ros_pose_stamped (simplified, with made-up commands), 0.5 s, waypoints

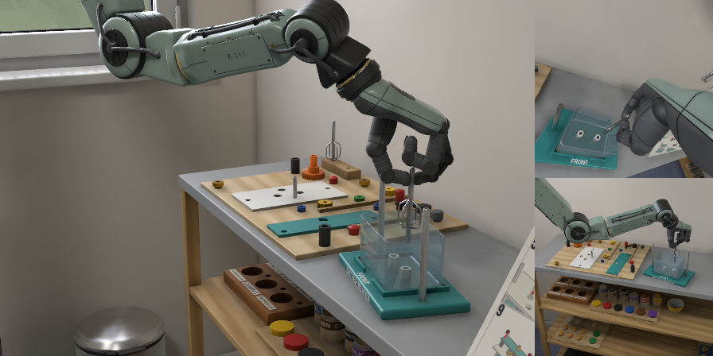R 532 -512 164, 6 -2 -100, 91 -40 6, 0, tips 21 45 128, 25 65 131, 8 54 76, -14 52 67. Camera 3 -1412 477, 31 91 -28, 94 -33 -1
pose: {position: {x: 0.5315, y: -0.5120, z: 0.1643}, orientation: {x: 0.838, y: 0.545, z: 0.019, w: 0.025}}
gripper: {position: 0.0000}
thumb: {thumb_x: 0.0215, thumb_y: 0.0450, thumb_z: 0.1284}
index: {index_x: 0.0250, index_y: 0.0654, index_z: 0.1305}
middle: {middle_x: 0.0081, middle_y: 0.0538, middle_z: 0.0759}
ring: {ring_x: -0.0137, ring_y: 0.0522, ring_z: 0.0674}

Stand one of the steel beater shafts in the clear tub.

pose: {position: {x: 0.5319, y: -0.5122, z: 0.1469}, orientation: {x: 0.838, y: 0.545, z: 0.017, w: 0.028}}
thumb: {thumb_x: 0.0262, thumb_y: 0.0694, thumb_z: 0.1128}
index: {index_x: 0.0299, index_y: 0.0434, index_z: 0.1147}
middle: {middle_x: 0.0082, middle_y: 0.0530, middle_z: 0.0765}
ring: {ring_x: -0.0137, ring_y: 0.0523, ring_z: 0.0674}
